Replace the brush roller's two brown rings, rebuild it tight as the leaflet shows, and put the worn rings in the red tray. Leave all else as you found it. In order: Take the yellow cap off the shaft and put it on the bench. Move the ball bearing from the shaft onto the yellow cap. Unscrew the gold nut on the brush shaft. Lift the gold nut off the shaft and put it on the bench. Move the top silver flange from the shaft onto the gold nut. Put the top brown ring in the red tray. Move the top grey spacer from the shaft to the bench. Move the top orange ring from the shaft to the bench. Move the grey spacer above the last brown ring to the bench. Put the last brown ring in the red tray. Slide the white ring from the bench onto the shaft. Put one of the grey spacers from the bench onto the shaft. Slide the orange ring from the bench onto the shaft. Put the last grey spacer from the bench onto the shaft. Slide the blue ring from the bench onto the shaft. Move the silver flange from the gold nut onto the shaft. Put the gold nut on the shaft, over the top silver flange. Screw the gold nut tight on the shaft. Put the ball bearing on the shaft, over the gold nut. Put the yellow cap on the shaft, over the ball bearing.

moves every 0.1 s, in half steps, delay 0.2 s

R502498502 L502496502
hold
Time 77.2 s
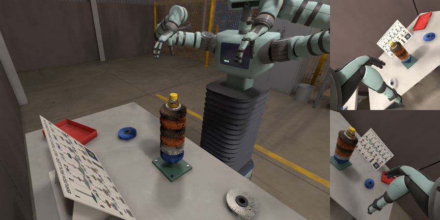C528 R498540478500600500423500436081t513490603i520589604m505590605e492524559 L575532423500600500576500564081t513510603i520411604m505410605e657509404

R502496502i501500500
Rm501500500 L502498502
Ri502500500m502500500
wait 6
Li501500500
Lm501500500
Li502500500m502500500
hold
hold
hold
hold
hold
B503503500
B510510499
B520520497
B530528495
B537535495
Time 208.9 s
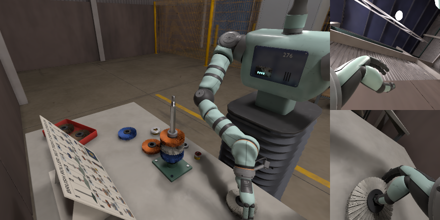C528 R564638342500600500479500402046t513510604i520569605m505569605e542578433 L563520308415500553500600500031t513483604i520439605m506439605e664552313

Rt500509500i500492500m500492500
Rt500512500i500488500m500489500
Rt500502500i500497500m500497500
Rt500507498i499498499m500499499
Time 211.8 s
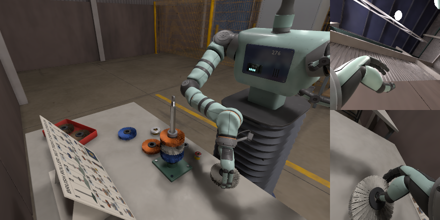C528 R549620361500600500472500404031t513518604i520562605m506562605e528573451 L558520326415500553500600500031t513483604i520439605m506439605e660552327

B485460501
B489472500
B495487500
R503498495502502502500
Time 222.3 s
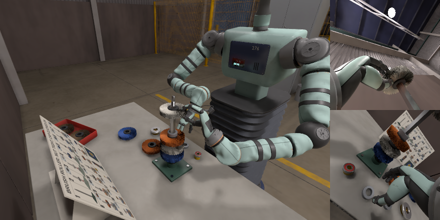C528 R524626430500600500421500439052t513507604i520572605m505572605e514583514 L516574391414500551500600500017t513475604i521445605m506445605e623585375

hold
hold
hold
R500518502
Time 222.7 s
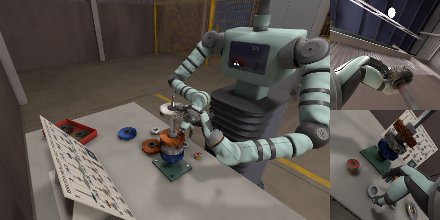C528 R524630430500600500421500439052t513507604i520572605m505572605e515584514 L516574391414500551500600500017t514475604i521445605m506445605e623585374

R498538502
R500542502
R502536500
R502520500
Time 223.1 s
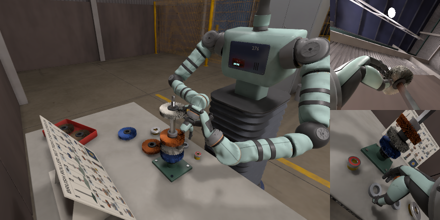C528 R524635430500600500421500439052t513507604i520572605m505572605e515585514 L516574391414500551500600500017t514475604i521445605m506445605e623585375

hold
hold
Rt500504500i500497500m500497500
Rt500509500i500492500m500492500
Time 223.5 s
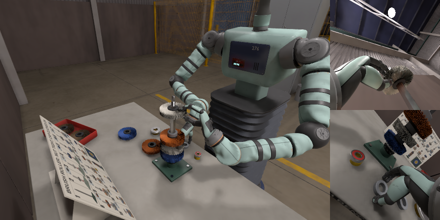C528 R524640430500600500421500439052t513507604i520572605m505572605e517586514 L516574391414500551500600500017t514475604i521445605m506445605e623585374

Rt500513500i500488500m500488500
Rt500511500i500488500m500489500
Rt500501500i500499500m501500500
Rt500510498i499498499m500498499
Rt501520495i498494498m500493497
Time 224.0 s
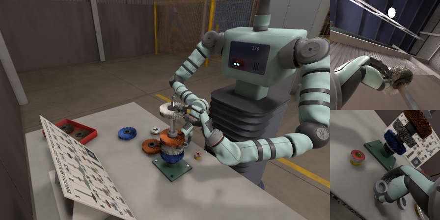C528 R524640430500600500421500439034t513515605i521562606m505563605e517586514 L516574391414500551500600500017t514475604i521445605m506445605e623585375

Rt502523494i498490498m499490497
Ri499489498m499489497
Rt502523493i499486497m500487496 Lt502478492
hold
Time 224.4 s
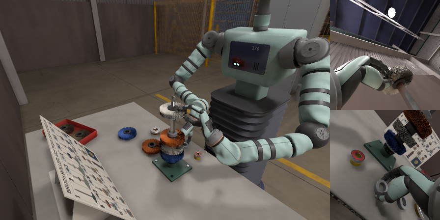C528 R524640430500600500421500439033t513518604i520563605m505563605e517586514 L516574391414500551500600500017t514475604i521445605m506445605e623585375

Ri499487497
hold
R500492502
R500466502e488488497
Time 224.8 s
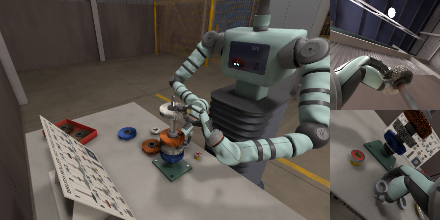C528 R524640430500600500421500439032t513518604i521562605m506563605e517586514 L516574391414500551500600500017t514475604i521445605m506445605e623585374

R496436501e480482498
R474412496e472474496
R453396491e462464494
R439390488502496500500e455450492
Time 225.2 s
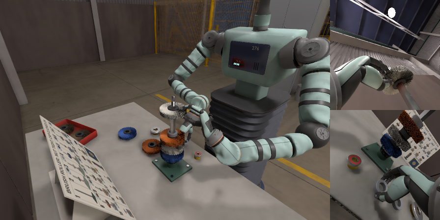C528 R523633430500600500421499439032t513518604i521562605m506563605e514584514 L516574391414500551500600500017t514475604i521445605m506445605e623585375

R433392487502490500500e451438491
R434392485504486501500
R434390485504484501500
R438388482504482501500
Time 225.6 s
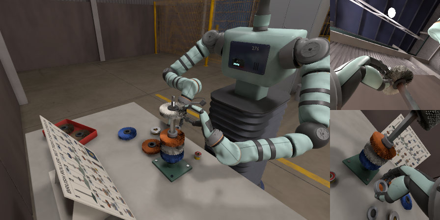C528 R511611427500600500423500436032t513518604i521562605m506563605e505573513 L516574391414500551500600500017t514475604i521445605m506445605e623585374

R447386480502478500500
R459382472502474500500
R473380465500474498500 Lt501477491m499510496
R494380456498476498500
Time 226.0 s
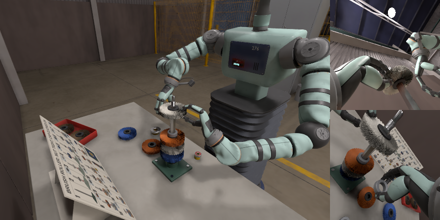C528 R498590424499600503431501427032t513518604i521562605m506563605e496558511 L516574391414500551500600500017t514475604i521445605m506445605e623585374

R512386445496478499500
R535402434496482499500
R551420428494488499500
R552450434
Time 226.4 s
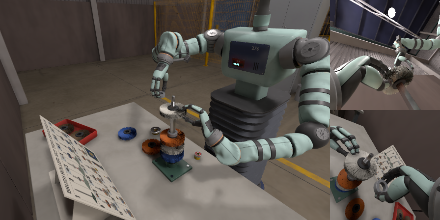C528 R495561413500600502448502414032t513518604i521562605m506563605e492542501 L516574391414500551500600500017t513475604i521445605m506445605e623585375

R545482447498498502500
R529514470
R512538491e510536492
R502550502498500500500
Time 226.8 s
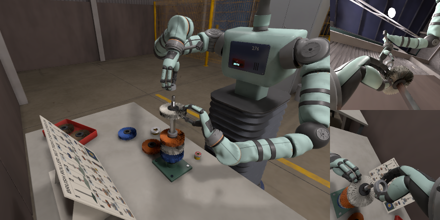C528 R505551398500600501453501411032t513518604i521562605m506563605e496534485 L516574391414500551500600500017t513475604i521445605m506445605e623585375

R501550504
R502550502
R502546502t502518495i498491498m499490497
R502526502t501506499i499497499m500497499
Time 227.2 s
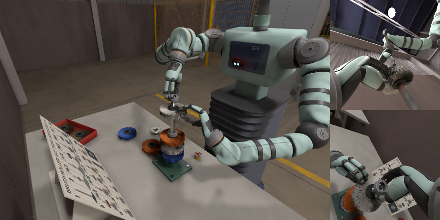C528 R506561397500600500454500411032t513518604i521562605m506563605e497542485 L516574391414500551500600500017t513475604i521445605m506445605e623585375

R502506502t500499500i500501500m500501500
hold
Rt500499500i500502500m500502500
Rt500499500i500502500m500503500
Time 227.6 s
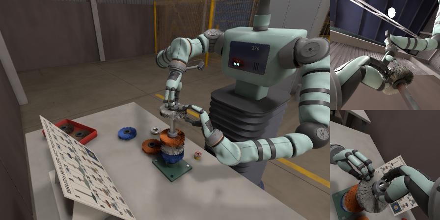C528 R506567397500600500454500411034t514516604i521562605m505563605e498546486 L516574391414500551500600500017t513475604i521445605m506445605e623585375

Rt500494500i500506500m500506500
Rt499493500i500505500
Rt499495500m500502500
Rt500498500i499501500
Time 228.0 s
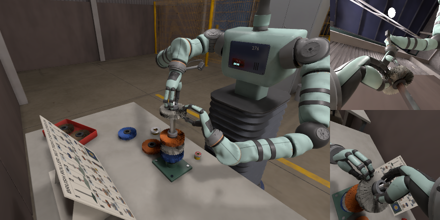C528 R506568397500600500454500411043t513512604i521567605m505568605e498546486 L516574391414500551500600500017t513475604i521445605m506445605e623585375

hold
Rt500501500
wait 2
R502470502 L502522502
R502440502 L502550502t503477491
R502430502 L502566502
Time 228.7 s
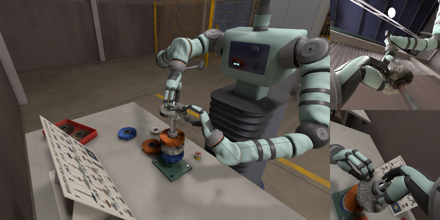C528 R506567397500600500454500411047t513510604i520569605m505569605e498546486 L516575390414500551500600499017t513475604i521445605m506445605e623585375

R499438504t500501500 L502570502
R483474511500502502500m500499500 L502558502
R465514519501504504500 L500540502
R450550530501508506500 L500520502
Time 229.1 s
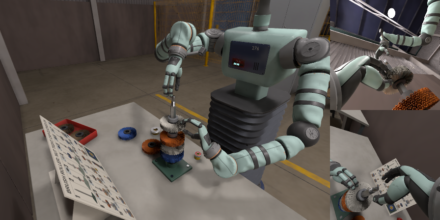C528 R505554397499600500453500411047t513510605i520569605m505569605e497538484 L516590391414500551499600500017t513475604i521445605m506445605e619587379

R445576537500510508500 L502504502
R448588541500514508500
R455594543501518506500e506562546
R462600541499520504500
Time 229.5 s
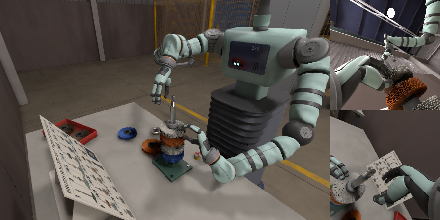C528 R494567403495600501448498415046t513510605i520569605m505568605e495544492 L516594391414500551500600500017t513475604i521445605m506445605e616588381

R466604540498522502500
R471604539498524498500
R474604535499524496500
R474606533497522495500
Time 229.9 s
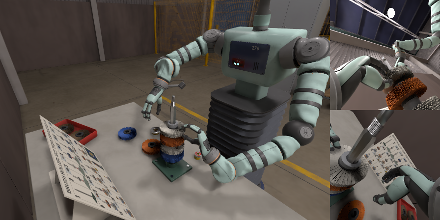C528 R485590412493600501435496424046t513510605i520569605m505568605e497557502 L516594391414500551500600500017t513475604i521445605m506445605e616587381

R473604531497518493500
R474594525499514494500
R478582517499512496500
R485568511
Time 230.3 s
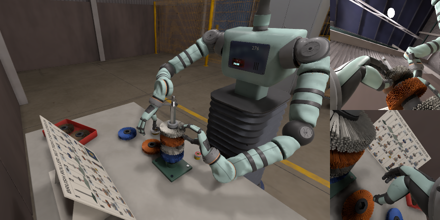C528 R479614419499600501424499435046t513510605i520569605m505568605e502568508 L516594391414500551500600499017t513475604i521445605m506445605e616587381

R495554505 L502496502
R500530502
hold
hold
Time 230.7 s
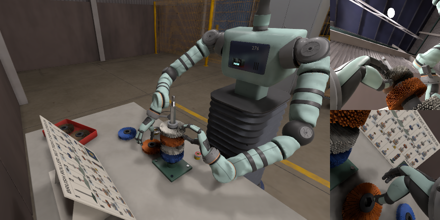C528 R476628421500600500421500438046t513510605i520569605m505568605e505573509 L516594391414500551500600500017t513475604i521445605m506445605e616587381

hold
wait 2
R502516498500492500500e497498495 Lt503483494i498509497m499508497
R502538498500486500500e499502494 Lt501494498i499503499m500503499
R500544500e506508491 Lt500501500i500499500m500499500
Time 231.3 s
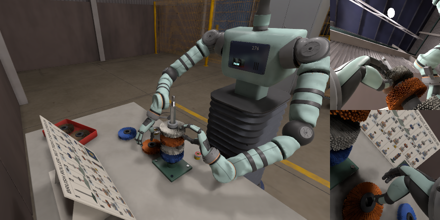C528 R476629421500600500422500438046t513510605i520569605m505568605e506574509 L516594391414500551500600500017t513475604i521445605m506445605e616587381

R502536500
R504520501 Lt500501500i501498500m500498500
Lt500502500i500498500m500497500
Lt500503500i500497500m500497500
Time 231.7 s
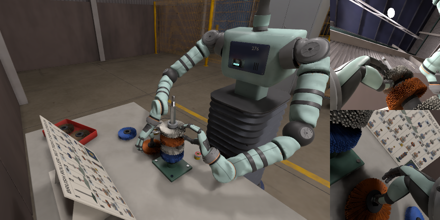C528 R476638420500600500426500433046t513510605i520569605m505568605e507575507 L516594391414500551500600500021t513477604i520444605m506444605e616588381

Rt500503500i500497500m500498500 Li500499500
Rt500508500i500492500m500492500
Rt500512500i500488500m500488500
Rt500502500i500499500m500499500
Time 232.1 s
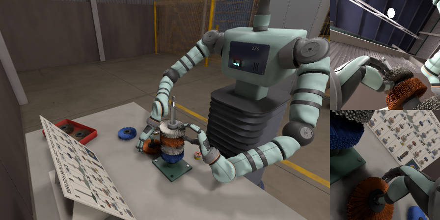C528 R477639420500600500425500433045t513511605i520569605m505568605e507575507 L516594391414500551500600500026t513480604i521441605m506441605e616588381

Rt500509498i500498499m500498499 Lt500499500
Rt501519495i499494498m500494497
Rt502524494i499489498m500489497
Rt501518495i499490498m500491497
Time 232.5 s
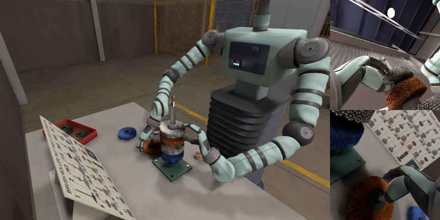C528 R477639420500600500425500433035t513516605i520563605m505563605e507575507 L516594391414500551500600500027t513481604i521441605m506440605e616588381

Rt501515497i499490499
Rm499491498
hold
R500492502t501516496i499491498 L506496499t500503500i500498500m500498500
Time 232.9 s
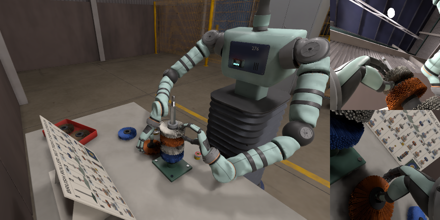C528 R477639420500600500425500433032t513518604i520562605m506563605e507576507 L516594391414500551500600500027t513480604i521441605m506440605e616588381

R502470502 L523496489i500497500
R506442501 L540492478
R514414503 L537472482i499499500
R523396505t502519495i499491498m500491497 L523446491
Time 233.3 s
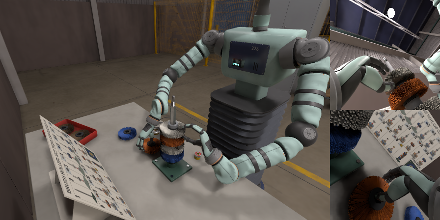C528 R476635420500600500425500433032t513517605i520562605m505562605e506575508 L519594389414500551500600500031t513482604i521439605m506439605e619588380

R525386508t502522494i499490498m500490497e474462515 L509412496
R525382508t502524493i498488498m500489497e472456508 L500388498t499500500
R523380505e474456498 L500376500
R524378503500502500500e476454490 L502376502502500500500
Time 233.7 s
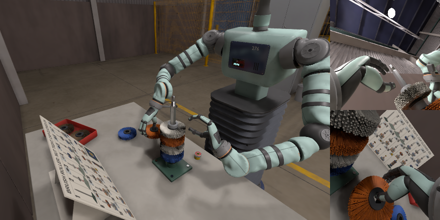C528 R481612421500600500425499433031t513518604i520562605m505562605e502569512 L523580386414501551500600499032t513483604i520439605m506439605e627586375

R524378501i499488497m500489496e477448485 L503394503
R523378499500502498500 L507418504
R521378497 L505452503
R522380495502502498500
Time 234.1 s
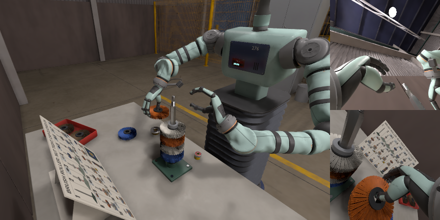C528 R486587422499600499425499434031t513518604i520561605m505562605e496559511 L523556386414501551501600500032t512483604i520439605m506439605e631580368

R523380489502504500500
R525380481
R525390471500504500500
R524410458500506498500
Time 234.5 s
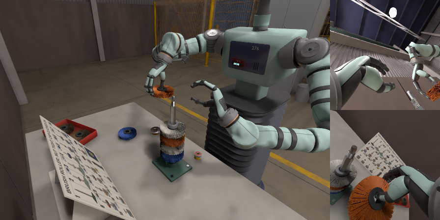C528 R490561420499600500423499436031t513518605i520561605m505561605e492544505 L523552387414500551500600500032t512483604i520439605m506439605e632579366

R523448442
R524488430500502500500
R522520423
R522536423498502500500e535528428
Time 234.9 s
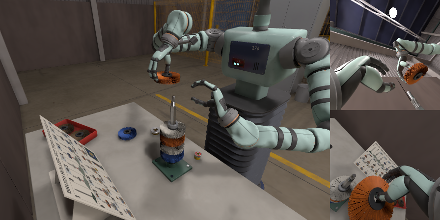C528 R495546409500600500422500438031t513518605i520561605m505561605e493529492 L523552387414500551500600500032t512483604i520439605m506439605e632579366

R522522439e532520442
R519498461
R512490484498500502500
hold
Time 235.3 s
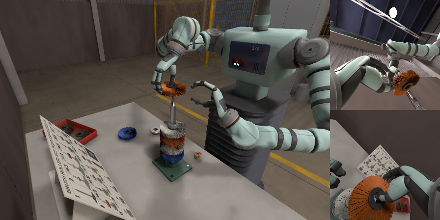C528 R499551394501600501421501439031t513518605i520561605m505561605e499531478 L523553386414500551500600500032t512483604i520439605m506439605e632579366

R501496504
hold
hold
hold
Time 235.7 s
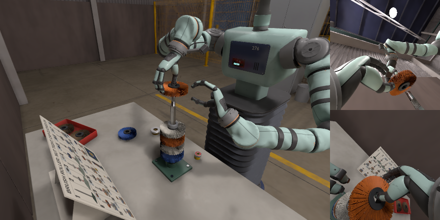C528 R501550392500600500421500439031t513518605i520561605m505561605e501531475 L523552387414500551500600500032t512483604i520439605m506439605e632579366

hold
R501496504500496500500 L487496511
R501496504500490500500 L473496521
L468496524
L471496520
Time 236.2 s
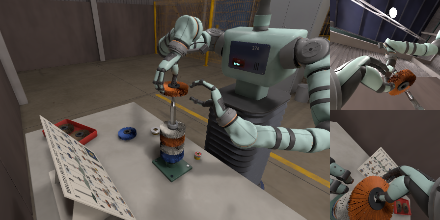C528 R501550392500600500422500437031t513518605i520561605m505561605e500531475 L521552388414500551500600500032t512483604i520439605m506439605e630579367

L484498515
hold
L502496502
Lt500498500i500502500m500503500
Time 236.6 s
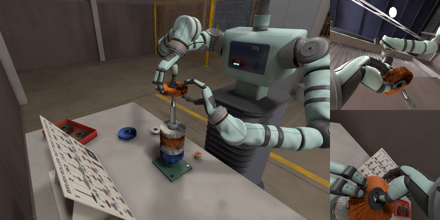C528 R500551392500600500424500436031t513518605i520561605m505561605e500531476 L516553391414500551500600500032t512483604i520439605m506439605e625580369

Lt500492500i500508500m500508500
Lt500498500i500502500m500501500
Lt501491498i500504499m499504498
Lt502483495i499507498m499507497
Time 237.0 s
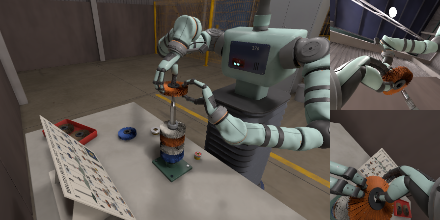C528 R501551392500600500424500436031t513518605i520561605m505561605e500531476 L516552391414500551500600500023t512479604i520443605m506443605e625580369

Lt502477492i499510497m499511496
Li499510497
Li499510497m500510497
hold
hold
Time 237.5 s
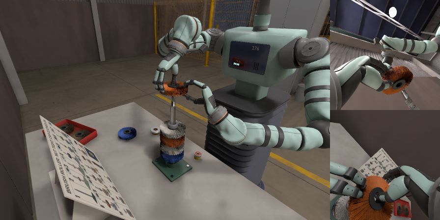C528 R501550392500600500424500436031t513518605i520561605m505561605e500531476 L516552391414500551500600500018t513475603i520445605m505444604e625580369

Rt501518495i499491498m500492498 Lm499510496
Rt500506499i500497499m500497499
Rt500499500i500501500m500501500
Rt500499500i500501500m500501500
Rt500499500i500502500m500502500
Rt500498500i500502500m500502500
Rt500494500i500505500m500505500
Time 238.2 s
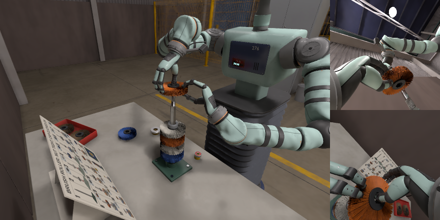C528 R500550392500600500424500436035t513515605i520563605m505563605e500531476 L516552391414500551500600500017t513475603i520445605m505445605e625580369

Ri500504500m500504500
Rt500497500m500502500
hold
Rt500501500
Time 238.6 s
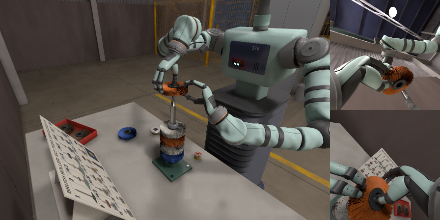C528 R501550392500600500424500436045t513510605i520568605m505568605e500531476 L516552391414500551500600500017t513475603i520445605m505445605e625580369

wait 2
R501480506t500496500i500504500m500504500 L502524502
R499468512 L502550502
R492486535 L502554502
R484516562 L502548502
R479542583 L499542504
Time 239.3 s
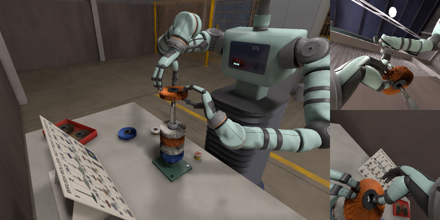C528 R500547393500600500423500436050t513508605i520571605m505570605e500529476 L516558391414500551500600500017t513475603i520445605m505445605e625581370

R477558593 L499536506
R476568595e479558594 L501536504
R479574592502498498500e489562594 L502536502
R485582583507494497500 L502522502
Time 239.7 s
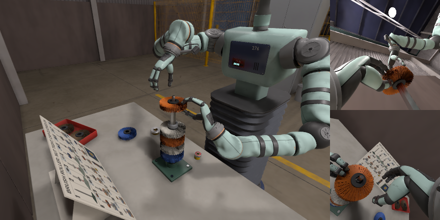C528 R496555409500600499424499436052t513507605i520572605m505571605e493536492 L516569391414500551500600500017t513475603i520445605m505445605e624584373

R493590574510488494500
R505596567508482494500
R516600557505476497500
R526602547500474500500
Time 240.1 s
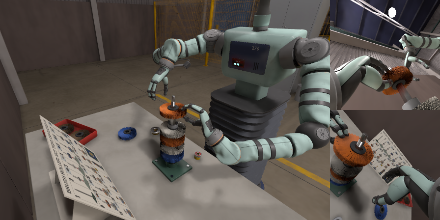C528 R493574427502600503427503432052t513507605i520572605m505571605e493549512 L516574391414500551500600500017t513475603i520445605m505445605e623585375

R534604540495474503500
R539604536493480503500
R542606532493486503500
R539606529
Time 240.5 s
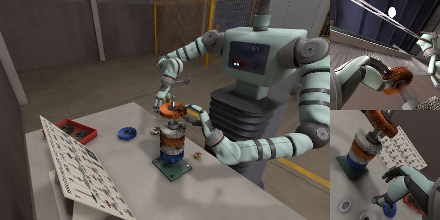C528 R498597438501600503441503419052t513507605i520572605m505571605e499562528 L516574391414500551500600500017t513475603i520445605m505445605e623585374

R534604524498498502500
R521590515
R511568507
R503536503
